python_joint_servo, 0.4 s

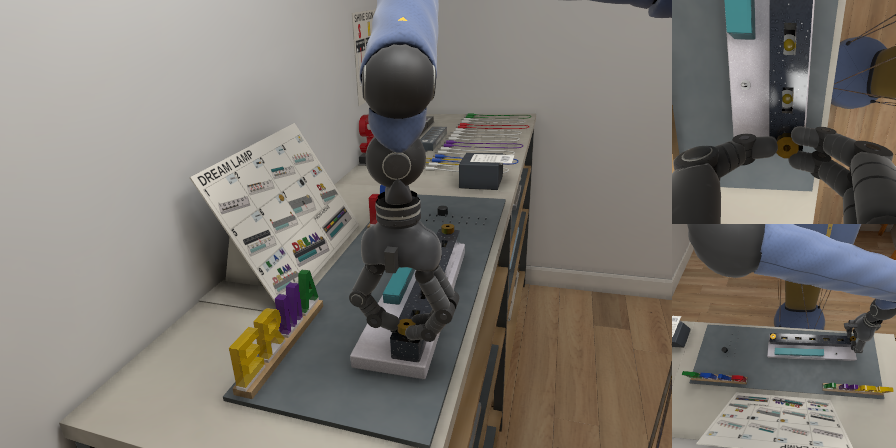R joints 102 -1 -111 108 -67 5 19, 560 203 936, -1 0 -100, -100 1 1, 13, tips 0 -19 158, 15 17 160, -15 17 160. Torso joints 752. Base. Camera 373 836 1392, 37 -84 -39, -92 -37 -9
arm.servo_j([1.779, -0.022, -1.930, 1.888, -1.161, 0.089, 0.328])
arm.gripper.move(0.013)
arm.move_thumb(0.000, -0.019, 0.158)
arm.move_index(0.015, 0.017, 0.160)
arm.move_middle(-0.015, 0.017, 0.160)
torso.move(0.752)
base.move(0.000, 0.000, 0.000)

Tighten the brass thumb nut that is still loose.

arm.servo_j([1.720, 0.000, -1.864, 1.883, -1.246, 0.055, 1.115])
arm.gripper.move(0.000)
arm.move_thumb(0.000, -0.011, 0.154)
arm.move_index(0.015, 0.011, 0.156)
arm.move_middle(-0.015, 0.011, 0.157)
